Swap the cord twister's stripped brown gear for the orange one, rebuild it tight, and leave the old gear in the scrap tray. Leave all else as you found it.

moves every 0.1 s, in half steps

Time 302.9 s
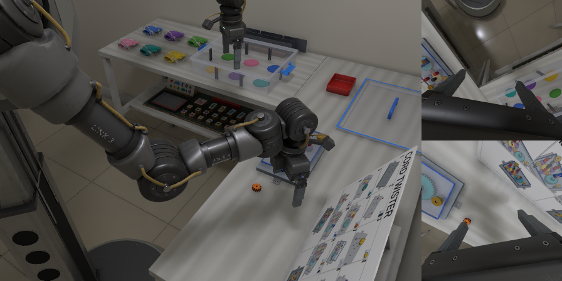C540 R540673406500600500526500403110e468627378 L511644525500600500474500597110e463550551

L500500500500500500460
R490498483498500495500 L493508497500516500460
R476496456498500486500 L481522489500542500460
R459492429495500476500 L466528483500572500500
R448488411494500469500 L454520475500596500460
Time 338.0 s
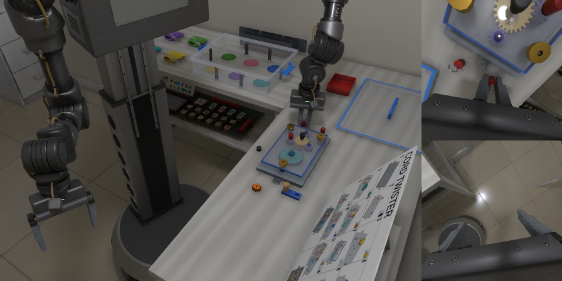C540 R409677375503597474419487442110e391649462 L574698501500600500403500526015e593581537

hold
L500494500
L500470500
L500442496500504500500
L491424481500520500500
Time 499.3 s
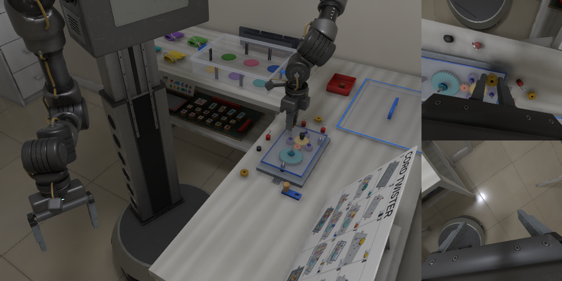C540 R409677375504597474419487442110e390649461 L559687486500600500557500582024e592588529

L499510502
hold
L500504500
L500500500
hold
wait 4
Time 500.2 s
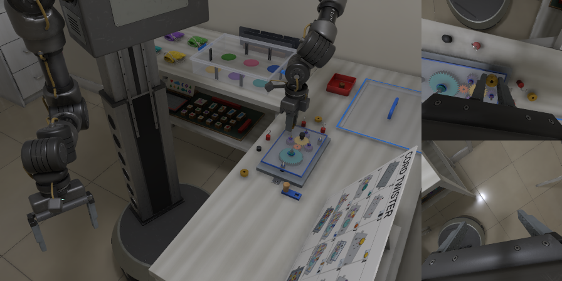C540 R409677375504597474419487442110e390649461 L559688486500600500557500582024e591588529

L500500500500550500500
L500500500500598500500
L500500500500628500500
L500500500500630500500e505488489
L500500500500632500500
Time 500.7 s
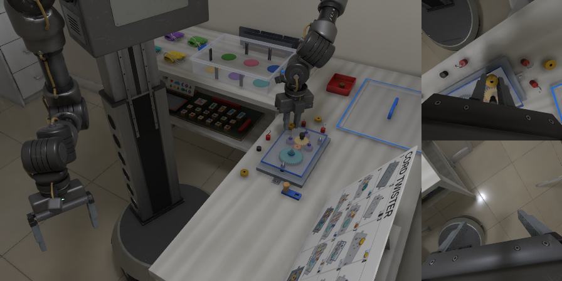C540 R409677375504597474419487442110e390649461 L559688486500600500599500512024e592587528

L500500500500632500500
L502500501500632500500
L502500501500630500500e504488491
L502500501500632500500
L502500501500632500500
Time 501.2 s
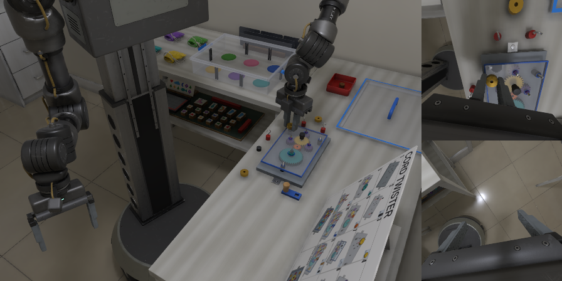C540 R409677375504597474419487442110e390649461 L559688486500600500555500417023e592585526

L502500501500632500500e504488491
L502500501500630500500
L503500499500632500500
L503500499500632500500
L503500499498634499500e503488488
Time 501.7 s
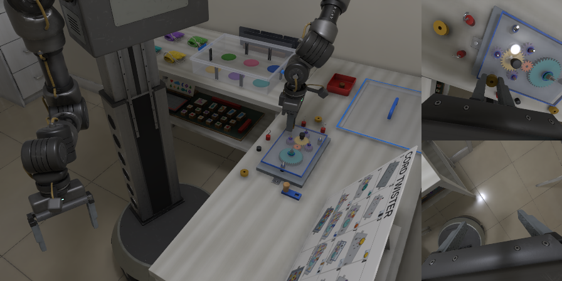C540 R409677376504597474419487442110e390649461 L559688486500600500450500413023e593583524

L503500499498630499500
L503500499500632500500
L501500498500630500500
L501500498500632500500e502488486
L501500498500630500500
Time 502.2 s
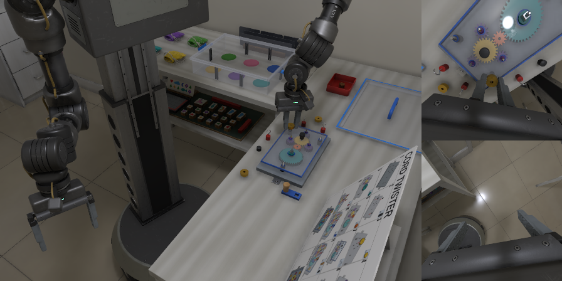C540 R409677376504597474419487442110e390650461 L559688486500600500400500505023e594580521

L501500498500634500500
L501500498500632500500e499502502
L501500498500632500500
L501500498500632500500
L501500498500632500500
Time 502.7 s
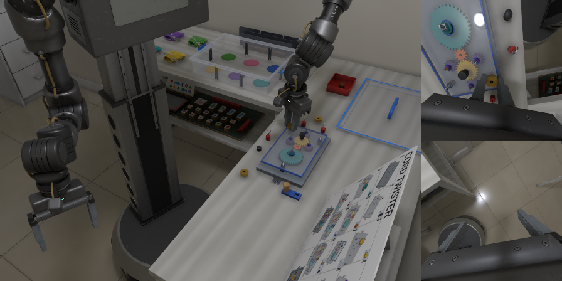C540 R409677376504597474419487442110e390649461 L559688486500600500460500592023e594579520

L500500500500624500500e501488483
L500500500500582500500
L500500500502536501500
hold
hold
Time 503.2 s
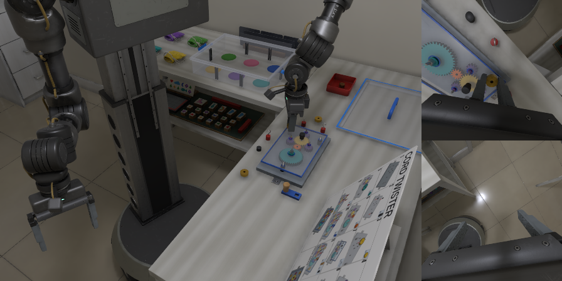C540 R409677375503597474419487442110e390650461 L559688486500600500506500600023e594577518

L500500500500450500514
L500500500500400500500
L500500500500368500500
L500500500500368500500e498510510
L500500500500366500500
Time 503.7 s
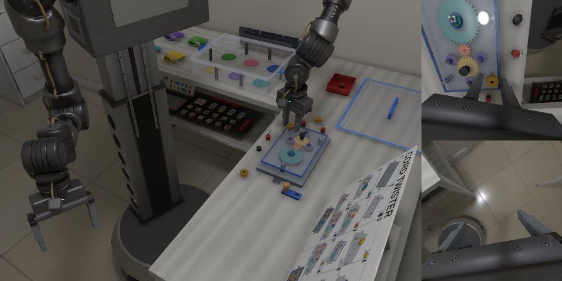C540 R409677375503597474419487442110e390650461 L559688486500600500429500570037e594580520

L500500500500366500500
L499500502500364500500
L499500502500366500500
L500500500500368500500e497508507
L500500500500366500500
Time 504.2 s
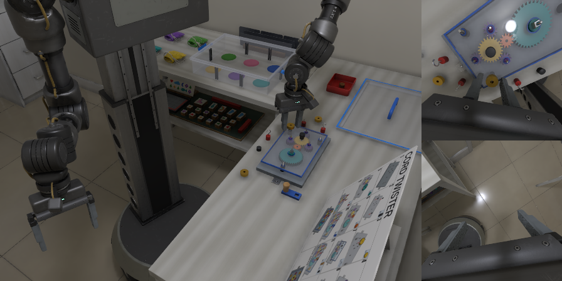C540 R409677376503597474419487442110e390649461 L559688486500600500406500466037e593583524

L501500498500368500500
L500500500500366500500
L500500500500366500500e498508505
L499500502500366500500
L500500500500368500500
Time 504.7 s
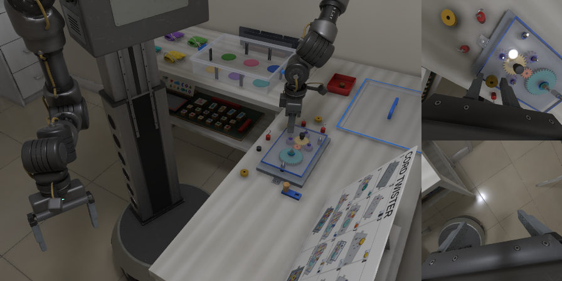C540 R409677376504597474419487442110e391649461 L559688486500600500489500401037e593585526

L498500499500366500500
L500500500500364500500e498508505
L500498500500366500500
L500498500500366500500
L500500500500366500500
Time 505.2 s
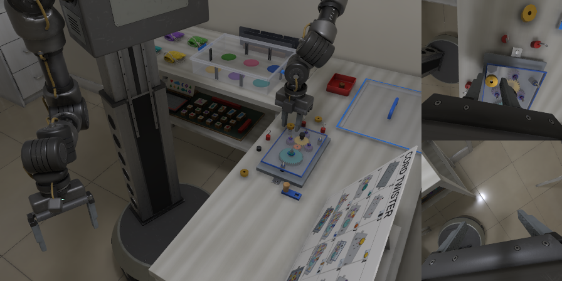C540 R409677375504597474419487442110e390649461 L559688486500600500579500438037e592587528

L500500500500366500500e498508505
L500500500500366500500
L498500499500366500500
L498500499500366500500
L500500500500366500500e497506507
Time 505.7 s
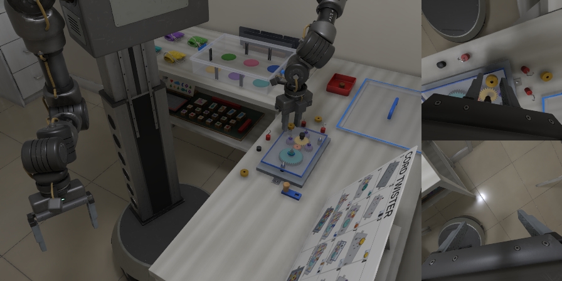C540 R409677375504597474419487442110e390649461 L559688486500600500584500554037e591590530

L500500500500374500463
L500500500500416500500
L498500499500462500500
hold
L500500500500508500500
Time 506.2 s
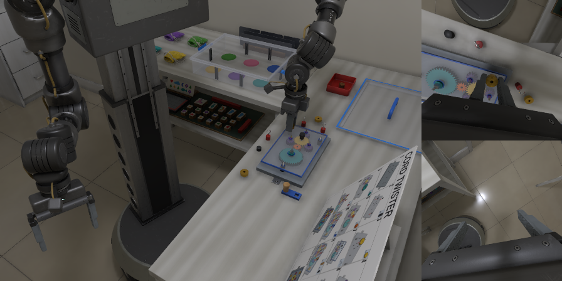C540 R409677375503597474419487442110e390649461 L559688486500600501549499587024e590591530

L500500500500550500500
L500500500500596500500e506490496
L500500500500626500500
L500500500500634500500
L500500500500634500500
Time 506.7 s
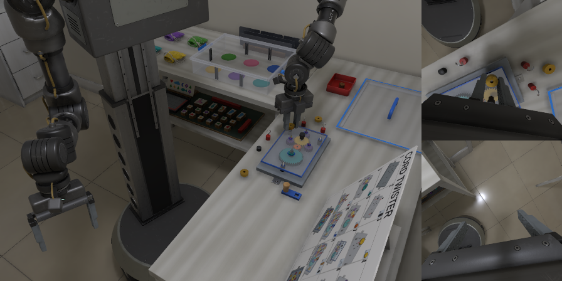C540 R409677375504597474419487442110e390649461 L559688486500600500595500530024e591589529

L500500500500634500500e504488491
L500500500500634500500
L500500500500634500500
L500500500500634500500
L500500500500634500500e505488489
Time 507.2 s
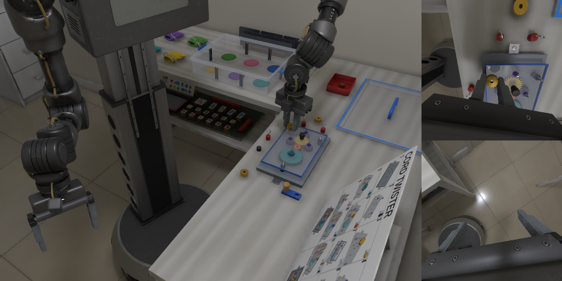C540 R409677375504597474419487442110e390649461 L559688486500600500560500420024e592587528

L500500500500634500500
L500500500500634500500
L500500500500634500500
L500500500500634500500e504486486
L500500500501636498500
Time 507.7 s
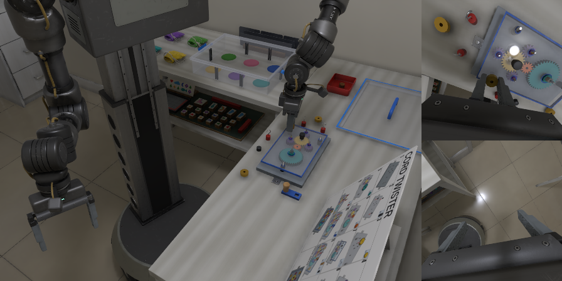C540 R409677375504597474419487442110e390649461 L558688486500600499454499411024e593585526

L501500498501634498500
L501500498500634500500
L501500498500632500500
L501500498500634500500e503488484
L501500498500634500500
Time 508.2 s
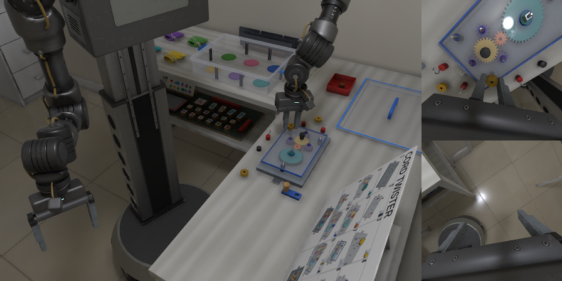C540 R409677376504597474419487442110e390649461 L559688486500600500400500491024e593582523

L501500498500634500500
L500500500500634500500
L500500500500634500500e503486484
L500502500500634500500
L500502500500634500500
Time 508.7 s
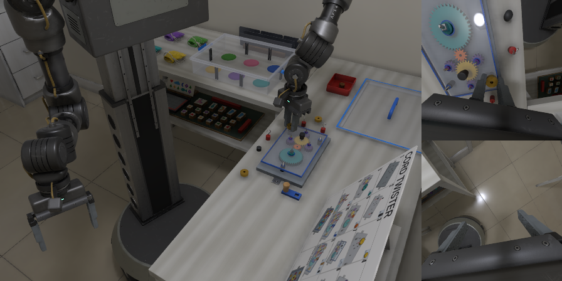C540 R409677375504597474419487442110e390649461 L558688486500600500449500586023e594579519

L500502500500626500500
L502502501500586500500
hold
L500502500500508500500
hold
hold
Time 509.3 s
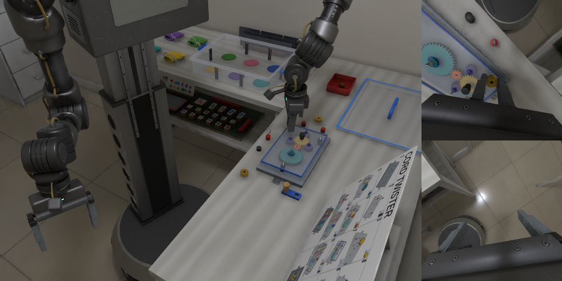C540 R409677375504597474419487442110e390649461 L558689486500600500507500600023e594578518

L500500500500450500514e500500500
L500500500500400500500
L500500500500368500500
L502500501500364500500
L500500500500364500500e499510513
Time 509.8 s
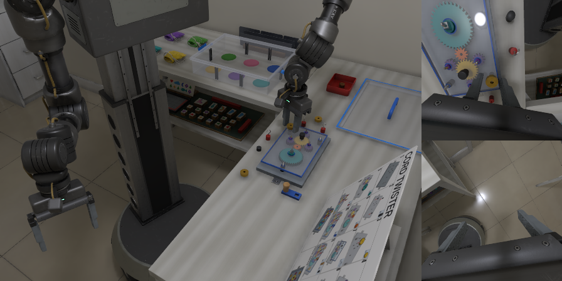C540 R409677375503597474419487442110e390649461 L559689486500600500437500578037e594580520

L500500500500366500500
L498500499500368500500
L500500500500366500500
L500500500500366500500e498508510
L500500500500364500500
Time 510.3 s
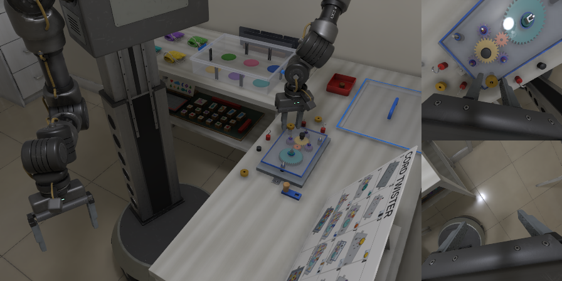C540 R409677375504597474419487442110e390649461 L559689486500600500403499477037e593583523

L500500500500366500500
L500500500501366498500
L500500500500368500500e497510507
L500500500500366500500
L500500500500366500500
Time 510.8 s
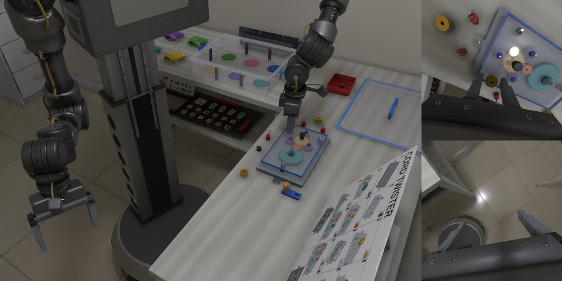C540 R409677375504597474419487442110e390649461 L559689486500600500478500402037e593585526

L500500500500366500500
L500500500500366500500e498508505
L500498500500364500500
L500498500500366500500
L500500500500366500500
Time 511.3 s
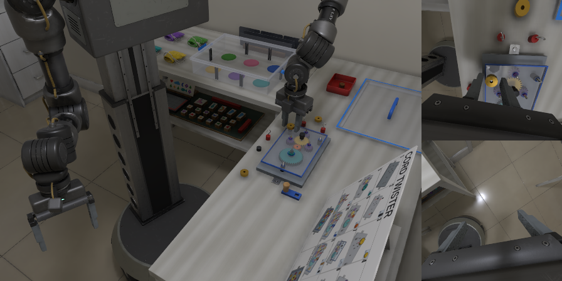C540 R409677375504597474419487442110e390650461 L559688486500600500578500438037e592588528

L500500500500366500500e496508505
L499500502500366500500
L500500500500364500500
L500500500500366500500
L500500500500366500500e498506505
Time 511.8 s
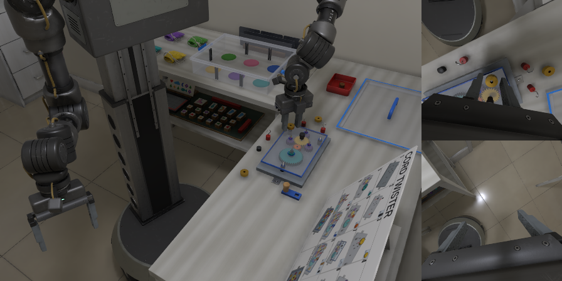C540 R409677375504597474419487442110e390649461 L559689486500600500594500534037e591590530

L498500499500374500463
L498500499500416500500
L498500499500464500500
L500498500500492500500
hold
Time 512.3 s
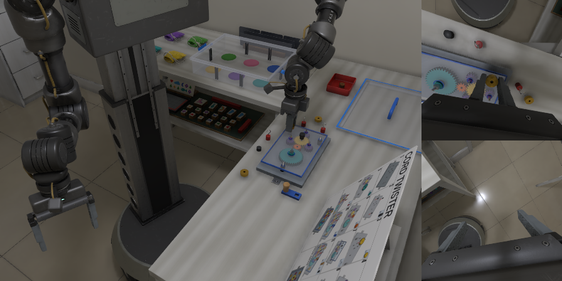C540 R409677375503597474419487442110e390649461 L559689486500600501549499587025e590591530

hold
L500498500500508500500
L500500500499550502500
L500500500499596502500
L500500500500626500500e506488492
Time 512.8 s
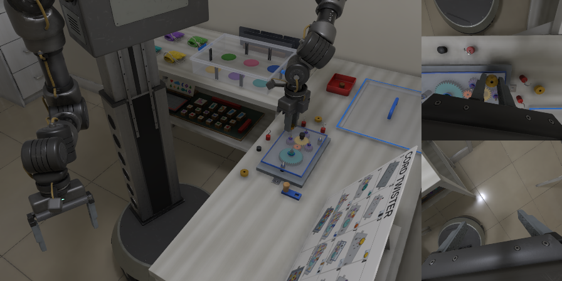C540 R409677375504597474419487442110e390649461 L559689486500600500580500560025e590591530

L500500500500632500500
L500500500500634500500
L500500500500632500500
L500500500500634500500e506488492
L500500500500634500500
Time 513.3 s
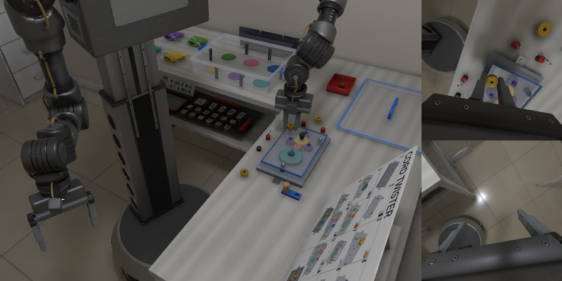C540 R409677375504597474419487442110e390649461 L559689486500600500589500454025e591588528

L500500500500636500500
L500500500500634500500
L500500500500634500500e504488491
L500500500500632500500
L500500500500634500500
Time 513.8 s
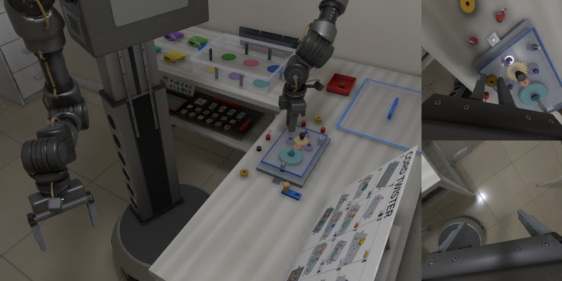C540 R409677375504597474419487442110e390649461 L559689486500600500498500400025e592586526

L500500500500634500500e503488488
L500500500500636500500
L500500500500636500500
L500500500500634500500
L500500500500634500500e502488486
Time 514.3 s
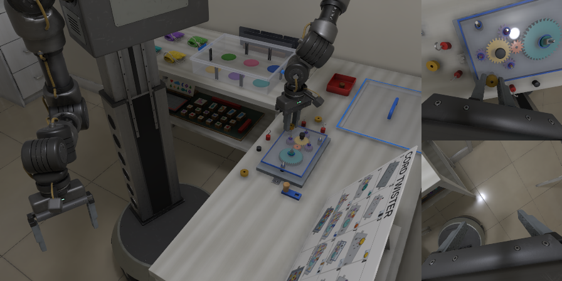C540 R409677375504597474419487442110e390649461 L559689486500600500409500459025e593583524

L500500500500634500500
L500500500500634500500
L500500500500634500500
L500500500500636500500e503488484
L500500500500636500500
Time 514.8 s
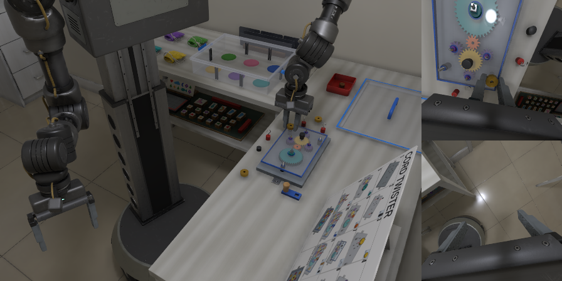C540 R409677376504597474419487442110e390649461 L559689486499600500424500564025e594581521

L500502500500634500500
L500502500500634500500
L500502500500626500500e502488481
L500502500500584500500
L500500500500538500500
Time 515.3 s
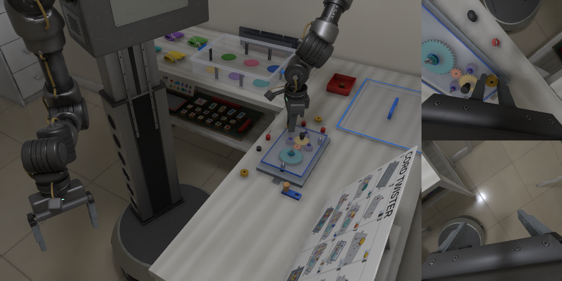C540 R409677375504597474419487442110e390649461 L559689486500600500505500600025e594578517

hold
hold
L500500500500450500512
L500500500500400500500
L500500500500370500500
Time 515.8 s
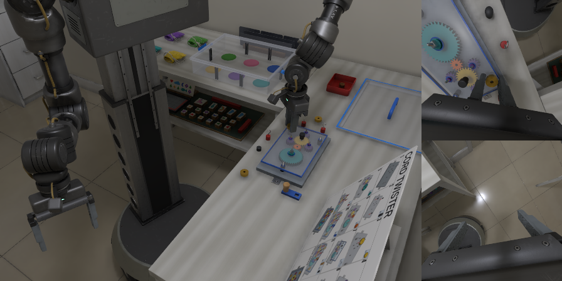C540 R409677375503597474419487442110e390649461 L559689486500600500466500594034e594579519

L500500500500368500500e497510512
L500500500500366500500
L500500500500366500500
L500500500500364500500
L500500500500366500500e497510507
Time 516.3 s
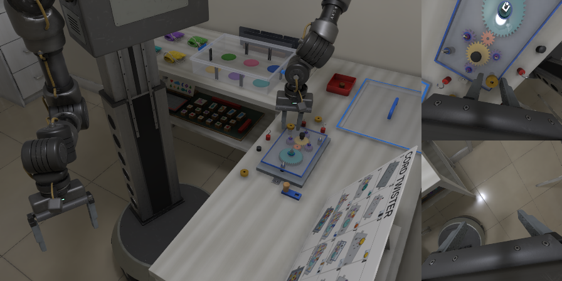C540 R409677375504597474419487442110e390649461 L559689486499600500401500510037e593582523

L500500500501366498500
L498500499500366500500
L498500499500366500500
L500500500500366500500
L500500500500366500500e498508505
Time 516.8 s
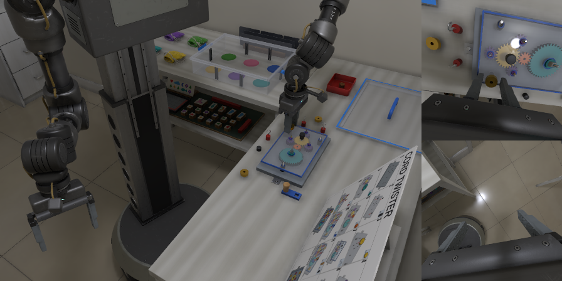C540 R409677375504597474419487442110e390649461 L559689486500600500448500415037e593585525

L500500500500368500500
L500498500500366500500
L500498500500366500500
L499500502500366500500e498506505
L500500500500368500500
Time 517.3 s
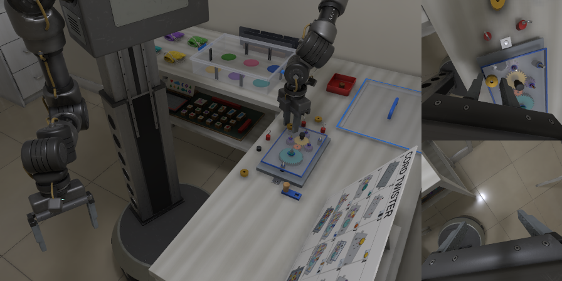C540 R409677375504597474419487442110e390649461 L559689486500600500554500416037e592587527

L500500500500368500500
L500500500500366500500
L500500500500364500500
L500500500500366500500e496510505
L500500500500368500500
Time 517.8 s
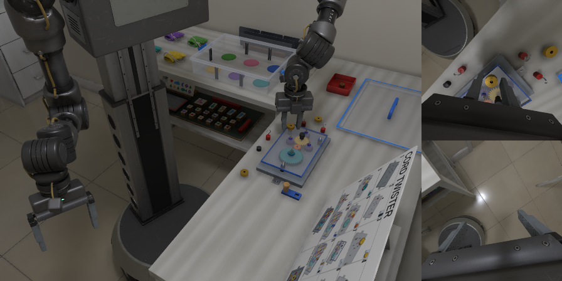C540 R409677375504597474419487442110e390649461 L559689486501600500599499511037e591589529

L498500499500366500500
L500500500500364500500e498506505
L500500500499372502463
L500500500499416502500
L497500501500464500500
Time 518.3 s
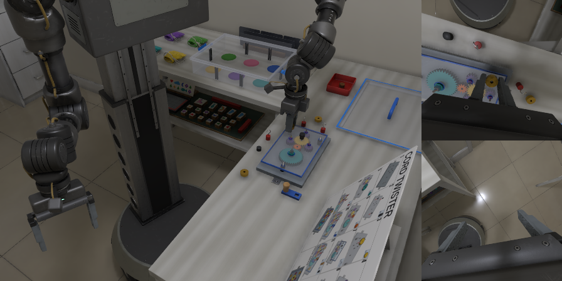C540 R409677375504597474419487442110e390649461 L559689486500600500550500587025e590591531

L500498500
L500498500500508500500
L500498500500550500500
L500498500500596500500
L500498500500626500500e505488489
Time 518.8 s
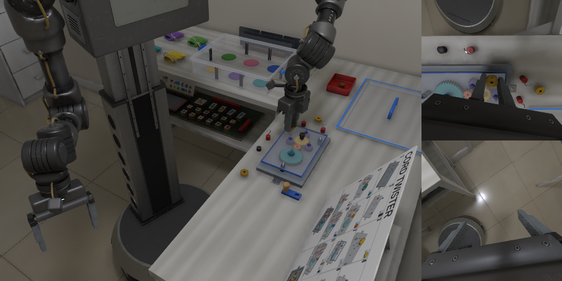C540 R409677375504597474419487442110e390649461 L559689486500600500580500560025e590591531

L500500500500632500500
L500500500500634500500
L500500500500634500500
L500500500500634500500e505488489
L500500500500634500500
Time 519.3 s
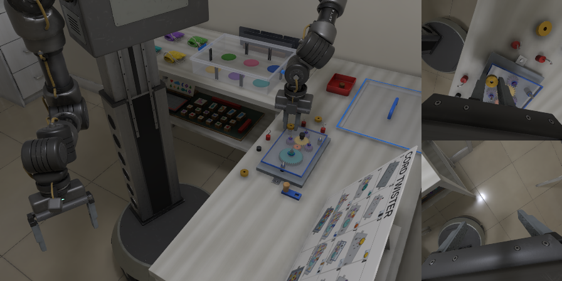C540 R409677375504597474419487442110e390649461 L559689486500600500589500454025e591588529

L500500500500634500500
L500500500500634500500
L500500500500632500500e505488489
L500500500500634500500
L500500500500634500500
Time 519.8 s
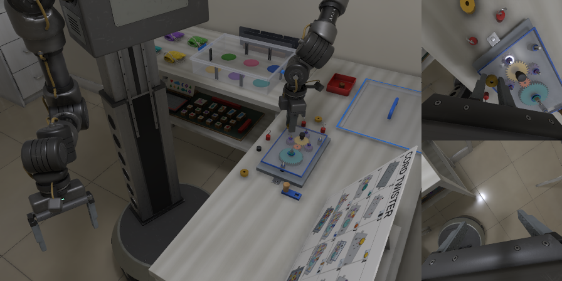C540 R409677375504597474419487442110e390649461 L559689486500600500498500400025e592586526

L500500500500634500500
L500500500500634500500e503488488
L500500500500634500500
L500500500500634500500
L500500500500634500500
